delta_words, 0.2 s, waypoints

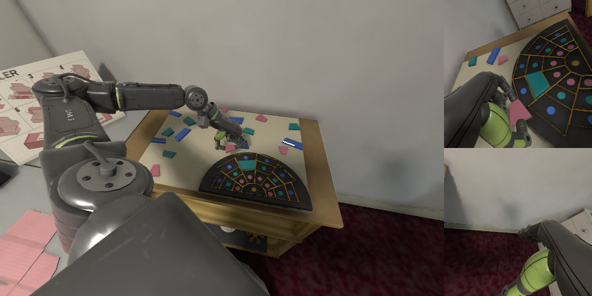R 496 281 135, 0 100 0, 70 0 72, 96, tips 15 -12 123, 21 106 124, 4 106 125, -13 107 122, -28 104 102. L 30 469 402, 2 98 -18, -99 -1 -12, 19, tips 17 -23 107, 17 -69 108, 6 -45 63, -10 -42 56, -22 -42 51. Base. Head 44 49. Camera 537, 0 75 66, 100 0 0

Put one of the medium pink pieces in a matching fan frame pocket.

R right 0 tipaway 0 L right 12 up 1 near 33 cw 20 close 15t500493497i501509496m500500500r500501500l500500500 B500500500
